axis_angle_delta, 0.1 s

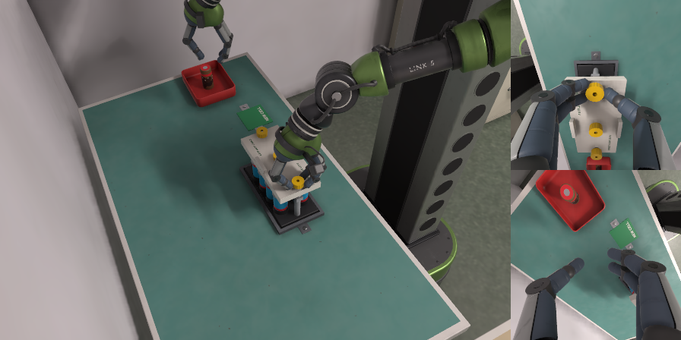R 367 -287 901, 0 0 -100, -85 53 0, 34, tips 0 -26 145, 12 25 147, -12 25 147. L 347 117 833, -1 0 -100, 99 -11 -1, 20, tips 0 19 145, 12 -18 146, -12 -18 146. Base. Camera 635 618 1557, -24 -60 -76, -90 43 -6

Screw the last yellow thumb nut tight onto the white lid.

right position: 0.0 0.0 0.0; gripper: 3.4; thumb: 0.0 0.0 0.0; index: 0.0 0.0 0.0; middle: 0.0 0.0 0.0
left position: 0.1 0.1 0.1; rotation: 0.02 -0.01 1.00 27.0; gripper: 2.5; thumb: 0.0 0.2 0.0; index: 0.0 -0.2 0.0; middle: 0.0 -0.2 0.0
base: 0.0 0.0 0.0
